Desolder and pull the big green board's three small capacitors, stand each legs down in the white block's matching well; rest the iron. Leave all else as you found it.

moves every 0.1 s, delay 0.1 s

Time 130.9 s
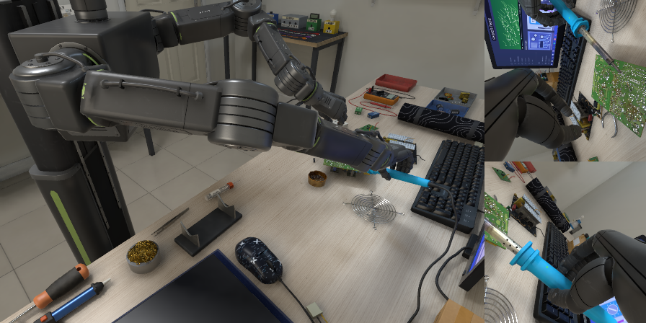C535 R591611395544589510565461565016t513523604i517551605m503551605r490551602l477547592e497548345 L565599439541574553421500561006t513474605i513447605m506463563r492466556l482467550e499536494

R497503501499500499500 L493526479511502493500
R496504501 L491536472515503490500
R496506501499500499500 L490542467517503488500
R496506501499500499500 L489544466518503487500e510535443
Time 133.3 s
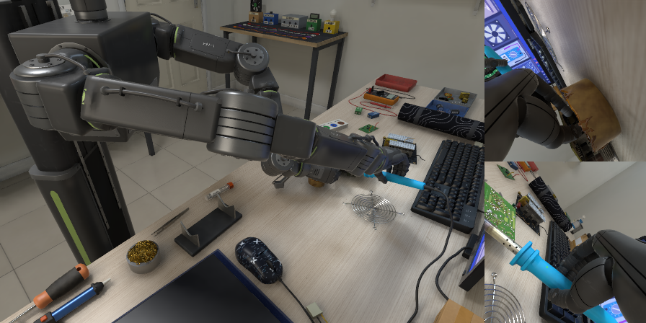C535 R590614396545589508565461565016t513523604i517551605m503551605r490551602l477547592e496551344 L564632424559534573424494565006t513474605i513447605m506463563r492466556l482467550e502564461

L506502509e498509509
L505502508e498509508
L504501506e498508507
L503500505e498508506
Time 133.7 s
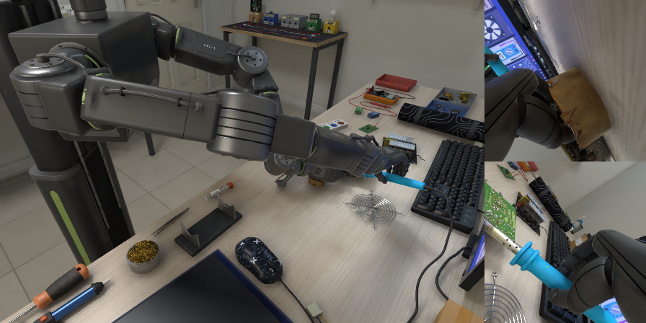C535 R590614396545589508565461565016t513523604i517551605m503551605r490551602l477547592e496551344 L567633427560534573424494565006t513474605i513447605m506463563r492466556l482467550e502567464

L502500504
Rt498514496i501492498r499499500
hold
Lt500496500i500503500
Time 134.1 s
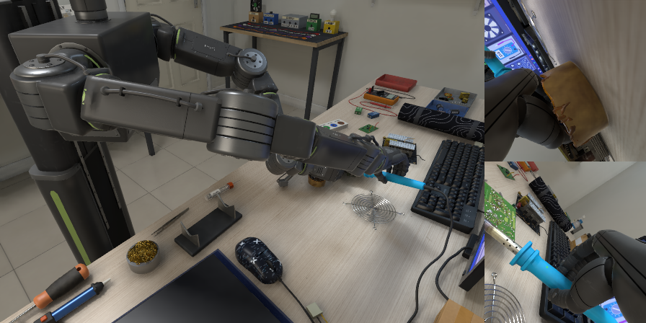C535 R590614396545589508565461565016t513523604i517551605m503551605r490551602l477547592e496551344 L567633428560534573424494565006t513474605i513447605m506463563r492466556l482467550e501568466

Lt500494500i501505500
Lt500494500i501505500
Lt500498500i501506500
Lt500497499i500503499
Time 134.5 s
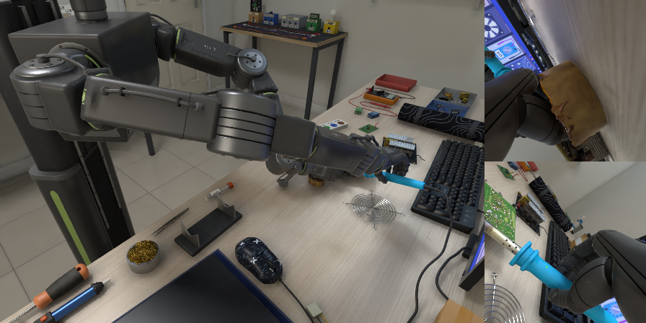C535 R590614396545589508565461565016t513523604i518551606m503551605r489551603l477547592e496551344 L567633428560534573424494565001t513471605i513451606m506463563r492466556l482467550e501568466

Lt501494498i501506498m500500498r500500498l500500499
Lt501493498m500500497l500500498
Lt500492498i501506498r500500497
Lm500500497l501500498
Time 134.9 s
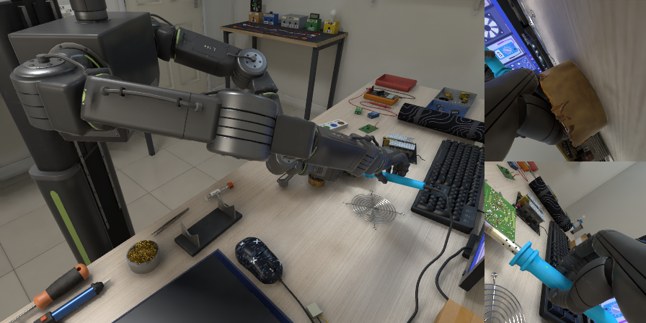C535 R590614396545589508565461565016t513523604i518551606m503551605r489551603l477547592e496551344 L567633428560534573424494565000t513471605i514452606m506463561r492466554l482467549e501568466

Lm500500497r500500498l501500498
hold
Ri499492497r500498499
Lm500500499r500499499l500499499
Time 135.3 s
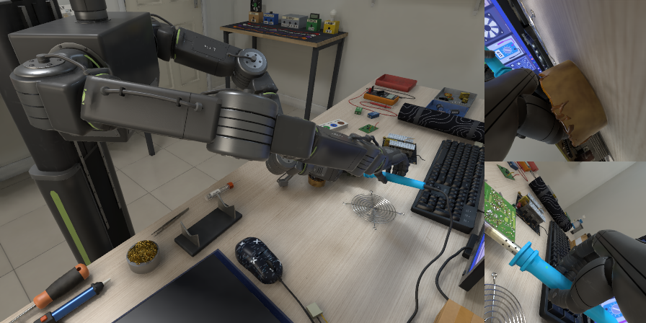C535 R590614396545589508565461565016t513523604i518551606m503551605r489551603l477547592e496551344 L567633428560534573424494565000t513470605i513452606m506463558r492466552l482467547e501568466

hold
hold
R499500500
R500501501
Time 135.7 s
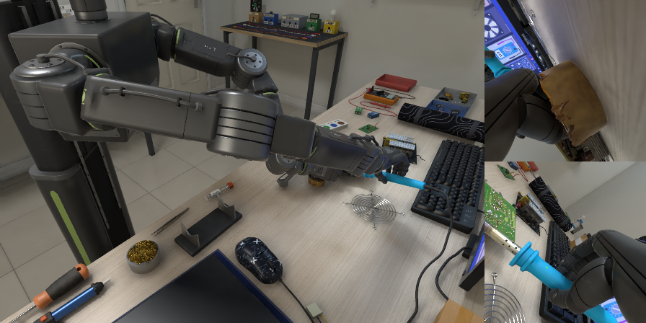C535 R590614396545589508565461565016t512523604i518551606m503551605r489551602l477547592e496551344 L567633428560534573424494565000t513470605i513452606m506463557r492466551l482466546e501568466

R499503501
R499503500
R499502500
hold
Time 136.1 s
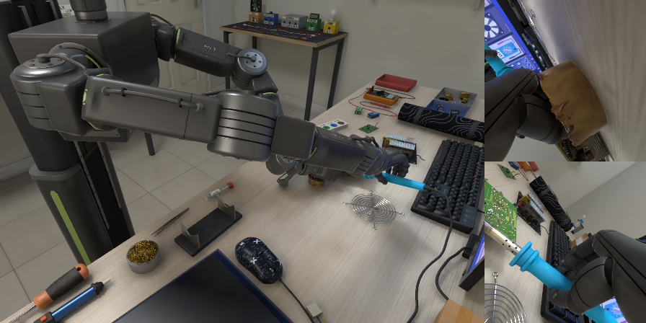C535 R590615396545589508565461565016t512523604i518551605m503551605r489551602l477547592e497552345 L567633428560534573424494565000t513470605i513452606m506463557r492466551l482466546e501568466

hold
hold
hold
hold
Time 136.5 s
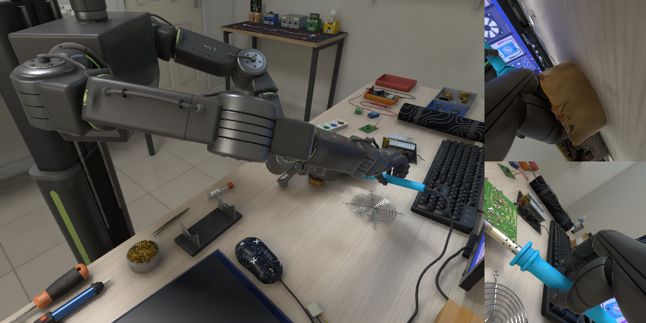C535 R590616396545589508565461565016t512523604i518551605m503551605r489551602l477547592e497553345 L567633428560534573424494565000t513470605i513452606m506463557r492466551l482466546e501568466

hold
hold
hold
R498499500
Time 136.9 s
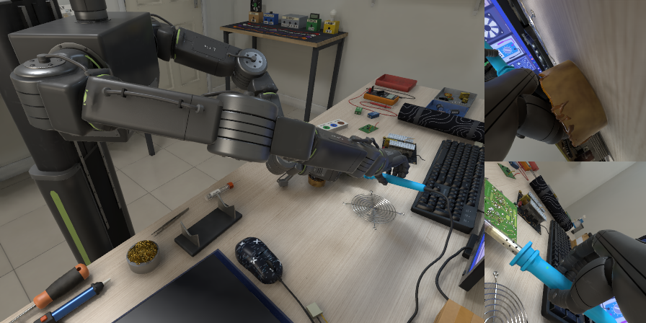C535 R590616396545589508565461565016t512523604i518551605m503551605r489551602l477547592e497553345 L567633428560534573424494565000t513470605i513452606m506463557r492466551l482466546e501568466

hold
hold
hold
hold
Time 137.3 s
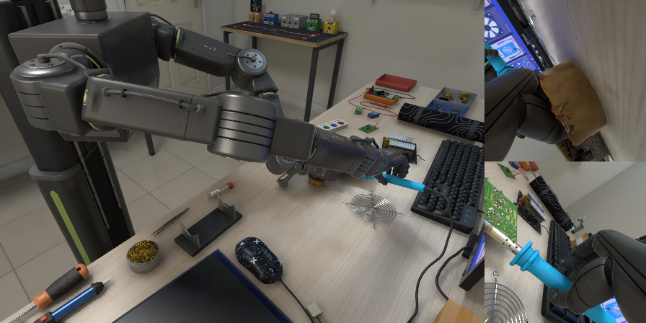C535 R590616396545589508565461565016t512523604i518551605m503551605r489551602l477547592e497553345 L567633428560534573424494565000t513470605i513452606m506463557r492466551l482466546e501568466

hold
hold
hold
hold
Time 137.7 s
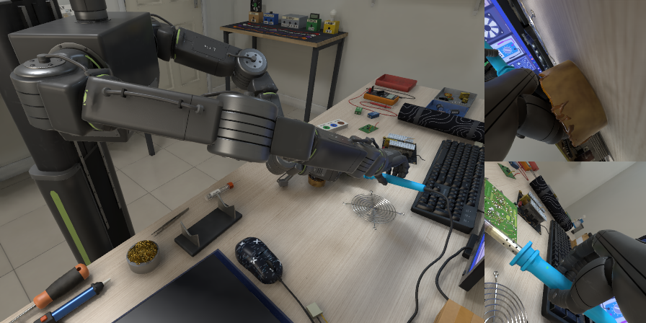C535 R590616396545589508565461565016t512523604i518551605m503551605r489551602l477547592e497553345 L567633428560534573424494565000t513470605i513452606m506463557r492466551l482466546e501568466

hold
hold
hold
hold
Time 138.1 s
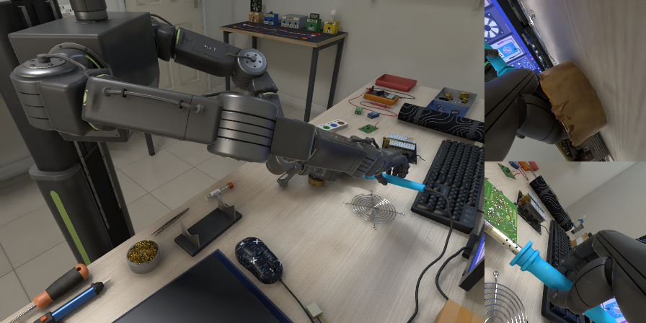C535 R590616396545589508565461565016t512523604i518551605m503551605r489551602l477547592e497553345 L567633428560534573424494565000t513470605i513452606m506463557r492466551l482466546e501568466

hold
hold
hold
hold
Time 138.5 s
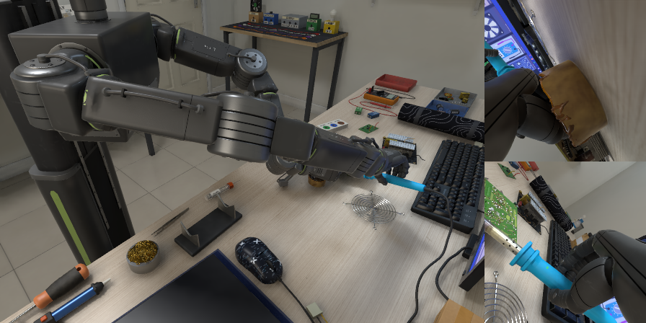C535 R590616396545589508565461565016t512523604i518551605m503551605r489551602l477547592e497553345 L567633428560534573424494565000t513470605i513452606m506463557r492466551l482466546e501568466

hold
hold
hold
hold
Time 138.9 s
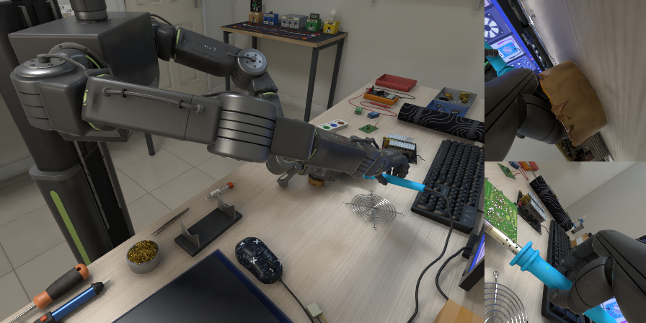C535 R590616396545589508565461565016t512523604i518551605m503551605r489551602l477547592e497553345 L567633428560534573424494565000t513470605i513452606m506463557r492466551l482466546e501568466

hold
Rt500514496m501497499r501498499 L499499500500501501500
L498500500499501503500e499503505
L498501500498501506500e498504509
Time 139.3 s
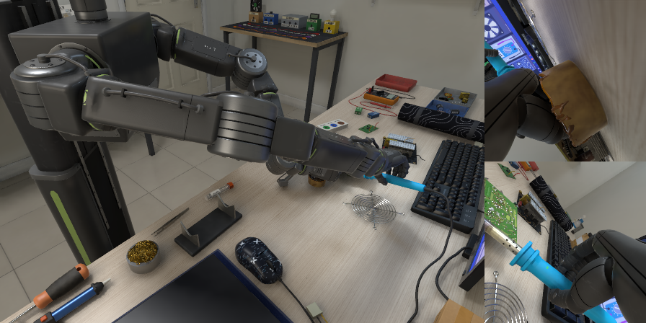C535 R590616396545589508565461565016t512523604i518551605m503551605r489551602l477547592e497553345 L567633428560534572425494565000t513470605i513452606m506463557r492466551l482466546e501568466

L498502500498502508500
L498502500498502508500
L498502500498502507500t502493498i501507498r500499499
hold
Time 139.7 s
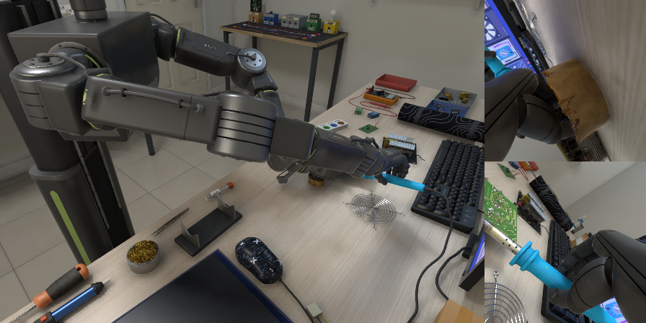C535 R590616396545589508565461565016t513523604i518551605m504551605r489551602l477547592e497553345 L567634428558540571426490567000t511470605i513451606m506463557r492466551l482466546e501568469

Lt504494498
Li501505499
Lt501495499i501504499
Lr500500501
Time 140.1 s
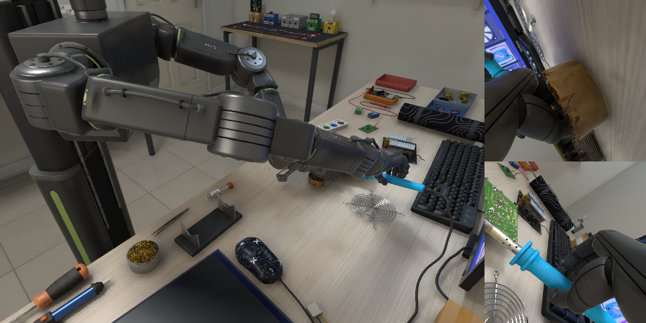C535 R590616396545589508565461565016t513523604i518551605m504551605r489551602l477547592e497553345 L567635428558543570427488568000t514468604i514455605m506463557r492465550l482466546e501568470

hold
Li500503499
R498498500 Lt499497499
R498496500
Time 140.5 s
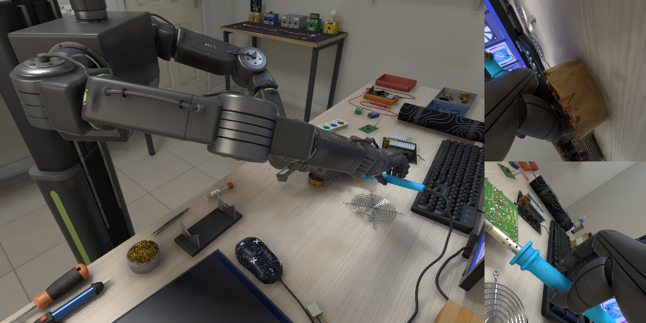C535 R590616396545589508565461565016t513523604i518551605m504551605r489551602l477547592e497553345 L567635428557543570427488567000t514466604i514455605m506463557r492465551l482466546e501568470

R498493500
R498491500
R498491500
R498493500
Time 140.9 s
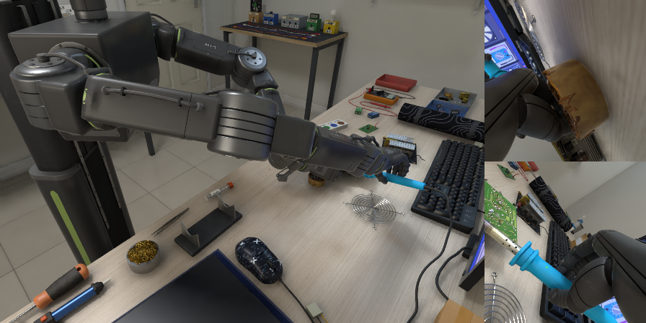C535 R590614396545589508565461565016t513523604i518551605m504551605r489550602l477547592e497551345 L567635428557543570427488567000t514466604i514455605m506463557r492465551l482466546e501568470

R498495500
hold
Lt499500500i500500499m500500502r500501501l500500501
Lt499505500i500496500m500500504r499500502
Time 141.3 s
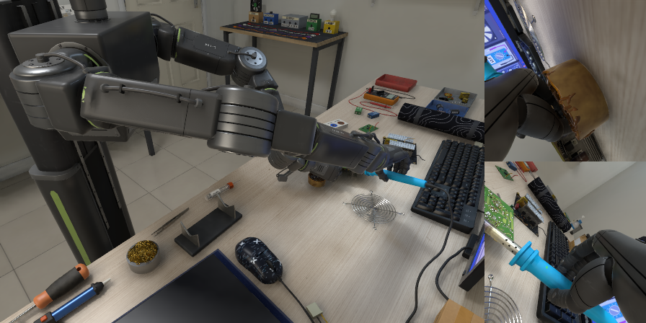C535 R590613396545589508565461565016t513523604i518551605m504551605r489550602l477547592e497550344 L567635428557543570427488567000t514466604i514455605m506463557r492465551l482466546e501568470

Lt499508500i499493500m499500505r499500503l500500501
Li499492501m499501503l500500501
Li499493501m500500502r500500502l500500501
Lm500500501l500500501
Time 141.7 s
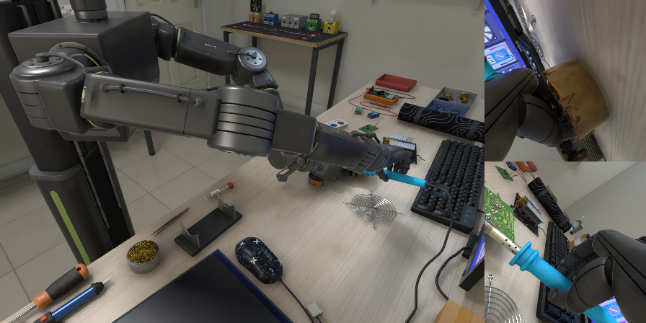C535 R590613396545589508565461565016t513523604i518551605m504551605r489550602l477547592e497550344 L567635428557543570427488567003t513472604i513450605m505463562r491465553l482466547e501568470

Li499497500l500500501
Rr500499500 Lr500501501l500500501
L498499499500500499500
L497498498501499497500
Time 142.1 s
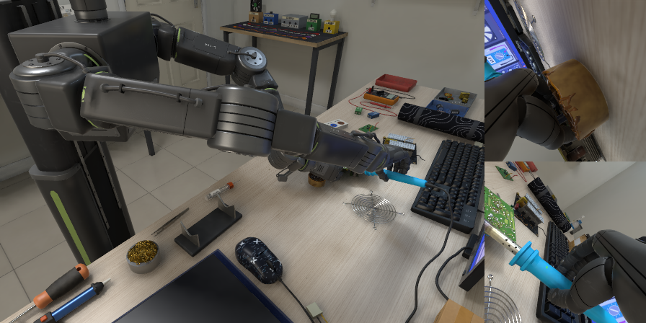C535 R590613396545589508565461565016t513523604i518551605m504551605r489551602l477547592e497550344 L567635428557543570427488567006t513474604i513446605m505463563r491465555l482466548e501568470

L495496496501499495500
L494495494501499494500i500501500
R498499500 L493494492501499493500
L493494492502498493500
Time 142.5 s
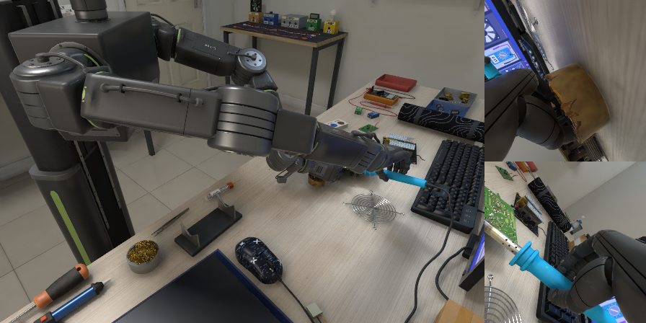C535 R590613396545589508565461565016t513523604i518551605m504551605r489551602l477547592e497550344 L566634427559540571426490567007t513474604i513445605m505463563r491466555l481466549e501569469

L492493491i500501500
L490492489501499496500i500501500
L489490487e505480479
L488488487e508465470
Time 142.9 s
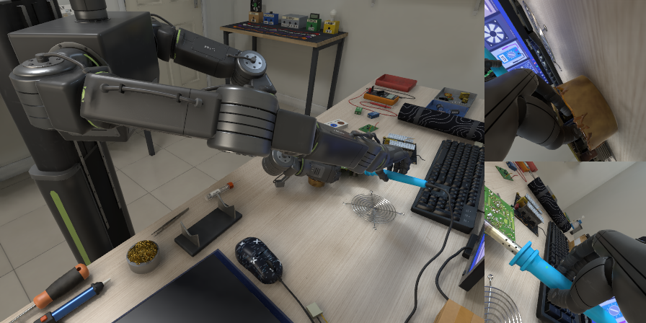C535 R590613396545589508565461565016t513523604i518551605m504551605r489551602l477547592e497550344 L564632424560535572425494565006t513474604i513447605m505463563r491466555l481466549e501570466

L489484490499499500500e508459472
L491481495498499502500e506462485
L495475505494498504500e506468506
L500469514490498507500e506468525
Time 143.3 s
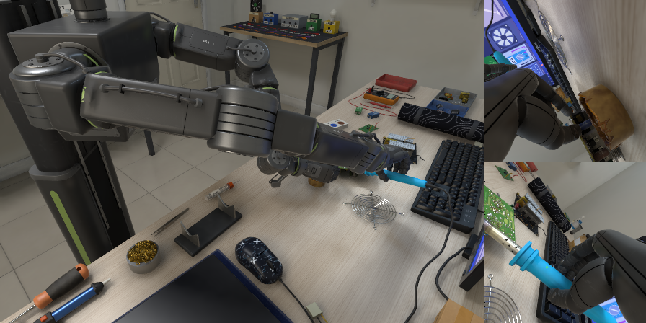C535 R590613396545589508565461565016t513523604i518551605m504551605r489551602l477547592e497550344 L561628420560535572425495566006t513474604i513447605m505463563r491466555l481466549e503559459

L504464522487497509500
L506460527485497510500
L507459529484497510500
L507458530484497510500
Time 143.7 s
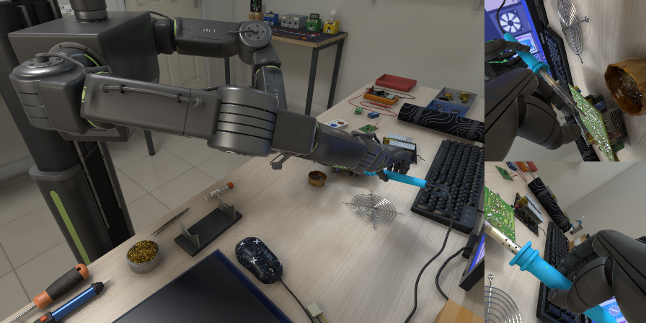C535 R590613396545589508565461565016t513523604i518551605m504551605r489551602l477547592e497550344 L562617426554551567423497564006t513474604i513447605m505463563r491466555l481466549e505545473

L508458530484497510500
L508459530484497510500e488471545
L506465526486498509500
L504472520489498507500
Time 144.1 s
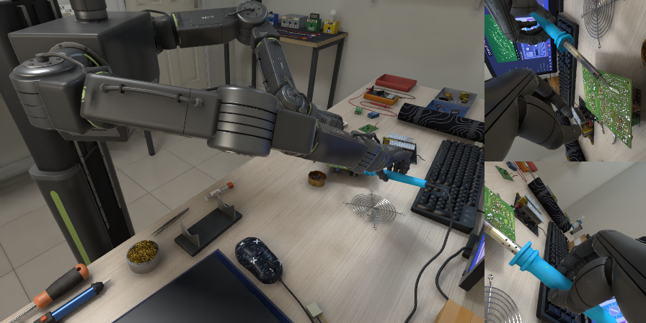C535 R590613396545589508565461565016t513523604i518551605m504551605r489551602l477547592e497550344 L564606434547566559422499562006t513474604i513447605m505463563r491466555l481466549e502538485

L502481512493499505500
L501490506
hold
hold
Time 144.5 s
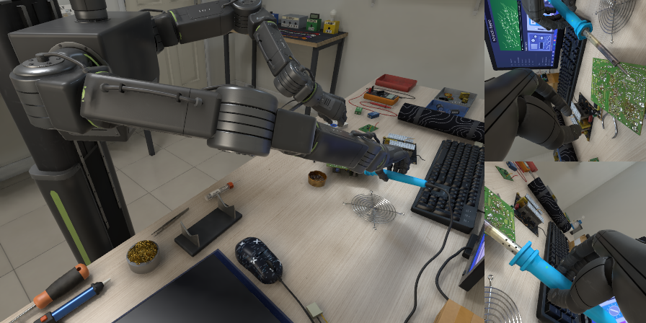C535 R590613396545589508565461565016t513523604i518551605m504551605r489551602l477547592e497550344 L565599439541574553421500561006t513474604i513447605m505463563r491466555l481466549e499533493

hold
R500499500 L498506494503500498500
R503500500500499499500 L497514488506500496500
R506502501500497499500 L496526478511499493500
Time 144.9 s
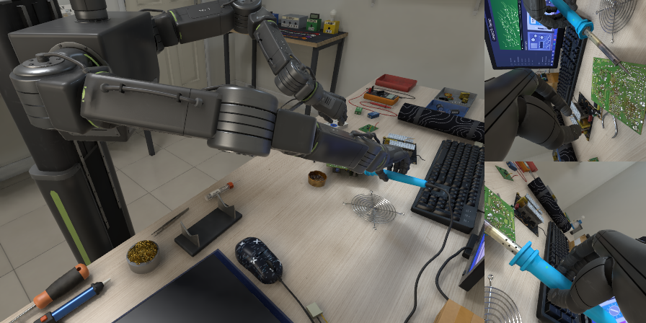C535 R590613396545589508565461565016t513523604i518551605m504551605r489551602l477547592e497550345 L565599439541574553421500561006t513474604i513447605m505463563r491466555l481466549e499533492

R509503501499496499500 L495536470515499491500
R508503501499496499500 L495542465518499489500e514533438
R507501501 L494544462519500488500e509537432
R503500501500498499500 L493544462519500488500
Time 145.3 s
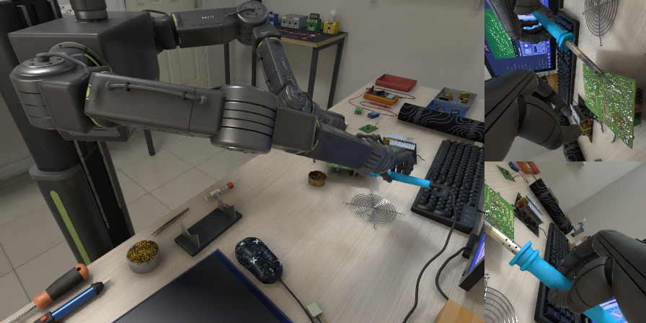C535 R593614396546589510562461568016t513523604i518551605m504551605r489551602l477547592e498552350 L564611430547560565420497560006t513474604i513447605m505463563r491466555l481466549e504543474

L493543462518500488500
L493538467516500489500e492541436
L494530474513500491500e489530446
L496518483e491517463
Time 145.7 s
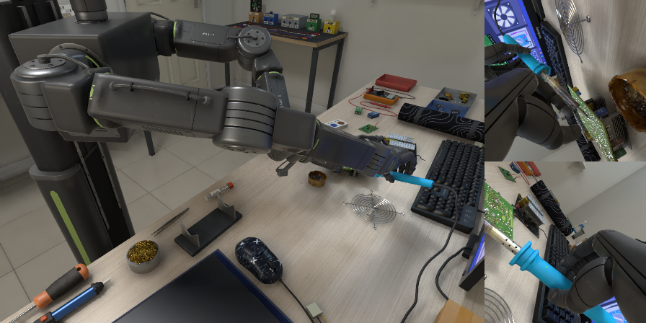C535 R594614397546588510561460569016t513523604i518551605m504551605r489551602l477547592e498553352 L563624420552540575419495559006t513474604i513447605m505463563r491466555l481466549e503556454

Rt500514496i499492497r501498499 L497508491504501497500
L498503497
hold
hold
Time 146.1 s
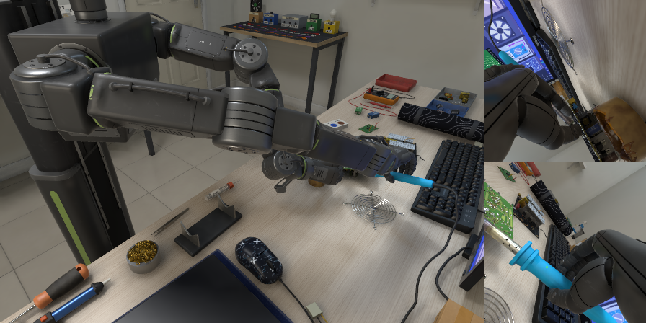C535 R594614397546588510561460569016t513523604i517551605m504551605r490550602l477547592e498553352 L562627416554534577419495559006t513474604i513447605m505463563r491466555l481466549e502558449

hold
L500500503
L502502505e500508505
Rr500499500 L504506509e500514509
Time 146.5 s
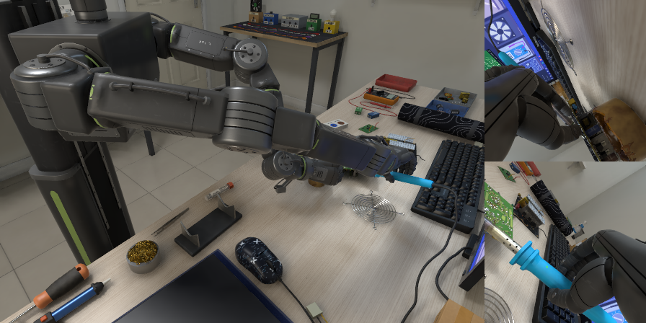C535 R594614397546588510561460569016t513523604i517551605m504551605r490550602l477547592e498553352 L563627416554534577420495559006t513474604i513447605m505463563r491466555l481466549e502558449

L506508511e499518514
L508510514e498520517
L508510514e498519515
L508509514500500500500e497517515
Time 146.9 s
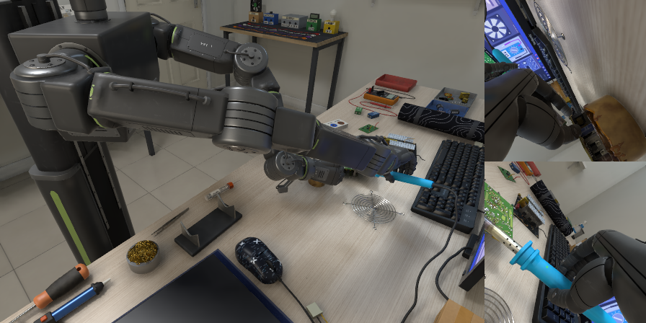C535 R594614397546588510561460569016t513523604i517551605m504551605r490551602l477547592e498553352 L565630420554534577419494559006t513474604i513447605m505463563r491466555l481466549e502563454

L507508513e497514513
L506505511e498511510
L505504510e498510509
L505502509e498508508
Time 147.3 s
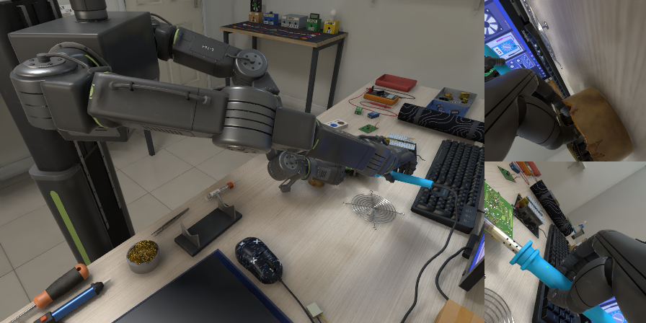C535 R594614397546588510561460569016t513523604i517551605m504551605r490551602l477547592e498553352 L567632423554534577419494559006t513474604i513447605m505463563r491466555l481466549e501567457

L505501508e498508508
L504501507e498508507
L503500506e498507507
L501500504
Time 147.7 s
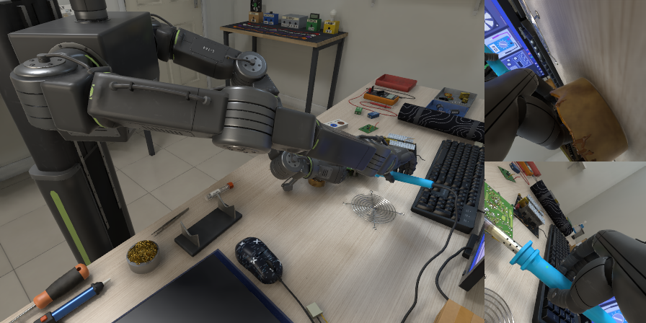C535 R594614397546588510561460569016t513523604i517551605m504551605r490551602l477547592e498553352 L569633426554534577419494559006t513474604i513447605m505463563r491466555l481466549e501570461

hold
Lt499500501
Lt499499500i500503500l501501501
Lt500496500i501505500
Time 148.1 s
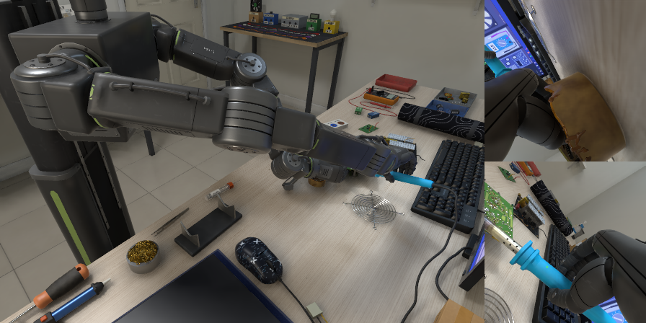C535 R594614397546588510561460569016t513523604i517551605m504551605r490551602l477547592e498553352 L570633427554534577419494559006t513474605i513447605m505463563r491466555l482466549e501570461

Lt500495500
Li501505500
Lt500501500i500505500
Lt500497499i500503499
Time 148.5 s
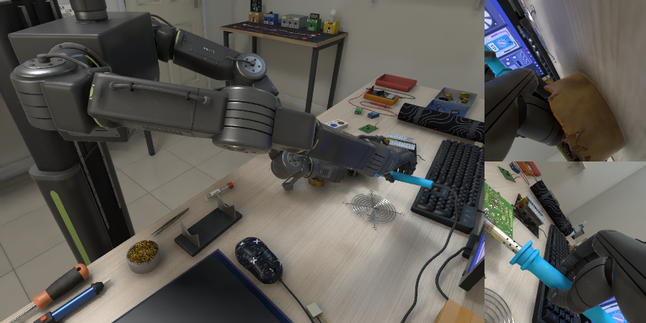C535 R594614397546588510561460569016t513523604i517551605m504551605r490551602l477547592e498553352 L569633427554534577419494559001t513471605i514451606m505463563r491466555l482467550e501570461

Lt501494498i501505498m500500498r500500498l500500499
Lt501492498m500500497l500500498
Lt501491498i501505498r500500497
Lt500492498m500500497l500500498
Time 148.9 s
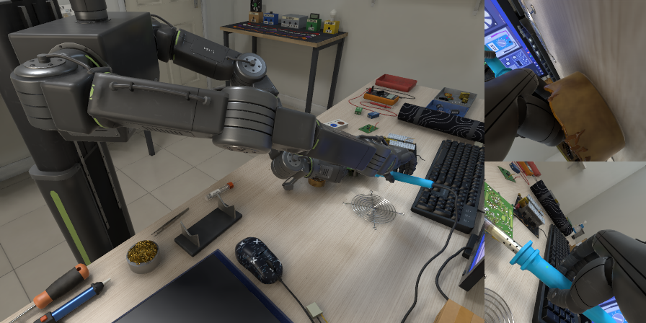C535 R594614397546588510561460569016t513523604i517551605m504551605r490551602l477547592e498553352 L570633427554534577419494559001t513471605i514453605m505463561r491466554l482467549e501570461

Li500506498m500500497r500500498l500500498
Lr500499498
hold
hold
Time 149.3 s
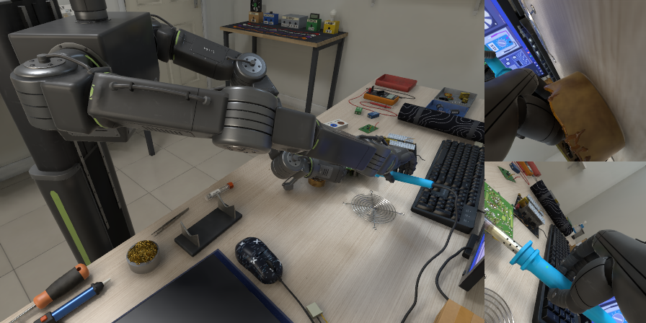C535 R594614397546588510561460569016t513523604i517551605m504551605r490551602l477547592e498553352 L570633427554534577419494559000t513470605i513452605m505463558r492466552l482467546e501570461

R497499499500499500500
hold
R497499499499499500500
hold
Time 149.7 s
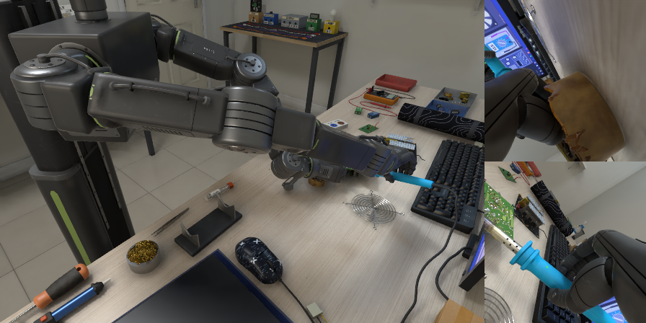C535 R594614396546588511560460569016t513523604i517551605m504551605r490551602l477547592e498553351 L570633427554534577419494559000t513470605i513452605m505463557r492466551l482467546e501570461

hold
hold
hold
hold
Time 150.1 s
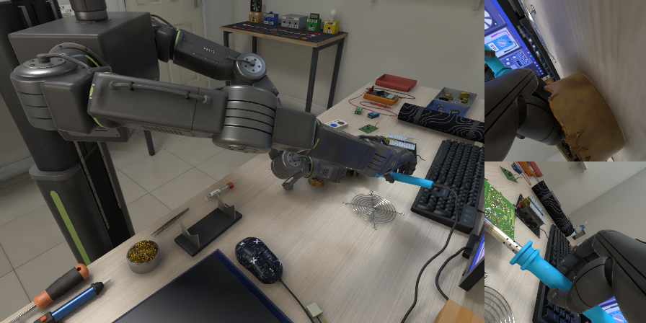C535 R594614396546588510560461570016t513523604i517551605m504551605r490551602l477547592e498553351 L570633427554534577419494559000t513470605i513452605m505463557r492466551l482467546e501570461

hold
R497498501
hold
hold
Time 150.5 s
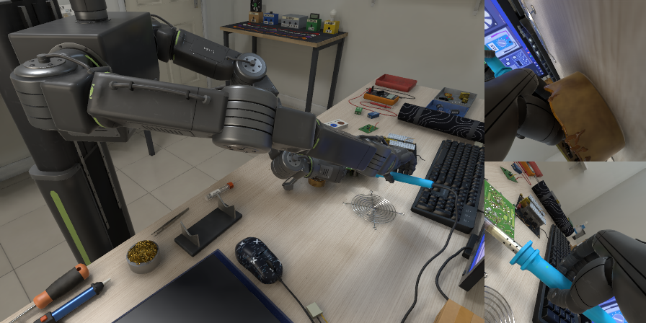C535 R594614396546588510560461570016t513523604i517551605m504551605r490551602l477547592e498553351 L570633427554534577419494559000t513470605i513452605m505463557r492466551l482467546e501570461

hold
R498499499500499500500
hold
hold
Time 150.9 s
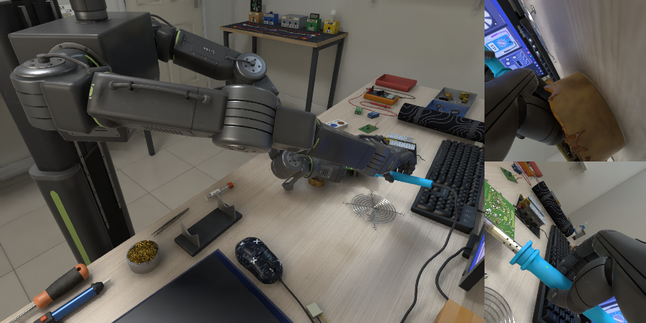C535 R594614396546588510560461570016t513523604i517551605m504551605r490551602l477547592e498553351 L570633427554534577419494559000t513470605i513452605m505463557r492466551l482467546e501570461

R498500500499500500500
R497500500499500499500i500492498m500496498
R497500501
R497500501499500499500
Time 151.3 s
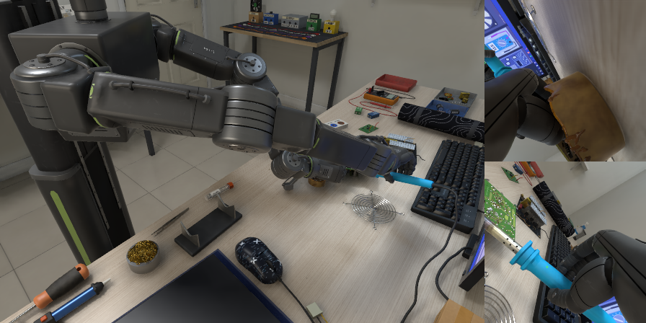C535 R594614396546588510560461570016t513523604i517551606m504551605r490551602l477547592e498553351 L570633427554534577419494559000t513470605i513452605m505463557r492466551l482467546e501570461

hold
R498499500
hold
hold
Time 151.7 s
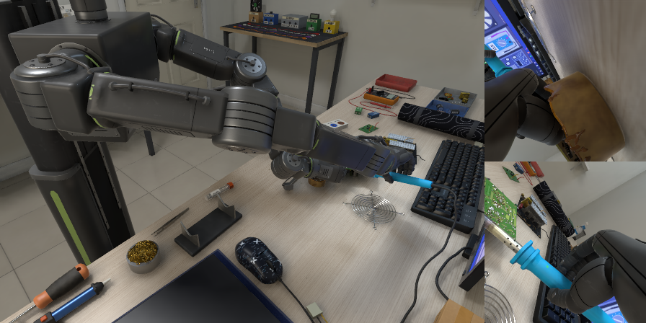C535 R594615397546588509559461571016t513523604i518551606m504551605r490550602l477547592e498553351 L570633427554534577419494559000t513470605i513452605m505463557r492466551l482467546e501570461

hold
hold
hold
hold
